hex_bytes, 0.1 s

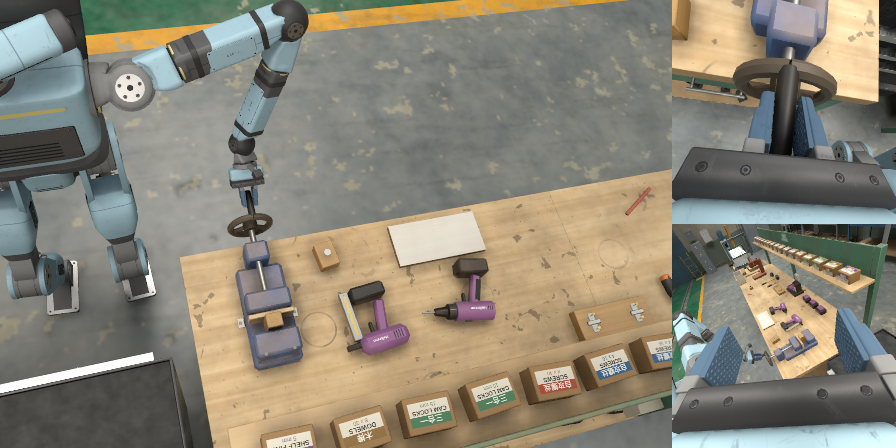R -569 1041 550, 99 7 -13, -14 11 -98, 94. L 18 1752 873, 19 62 -76, -97 -1 -26, 22. Camera 1891, 14 90 42, 99 -16 0

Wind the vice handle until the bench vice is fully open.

80080080080080080000079D75784F800800800FEA
